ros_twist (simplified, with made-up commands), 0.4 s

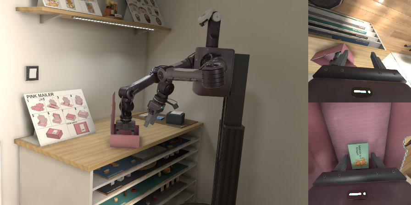R 523 66 19, 0 0 -100, -100 -3 0, 70. L 391 252 180, 34 -8 -94, 40 92 6, 70. Base. Camera 423 1802 569, -3 -98 -18, -100 2 7

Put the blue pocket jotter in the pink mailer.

right_twist: {linear: {x: 0.000, y: 0.000, z: 0.085}, angular: {x: 0.00, y: 0.00, z: 0.00}}
right_gripper: {position: 0.070}
left_twist: {linear: {x: 0.000, y: 0.000, z: 0.000}, angular: {x: 0.00, y: 0.00, z: 0.00}}
left_gripper: {position: 0.070}
cmd_vel: {linear: {x: 0.000, y: 0.000}, angular: {z: 0.000}}
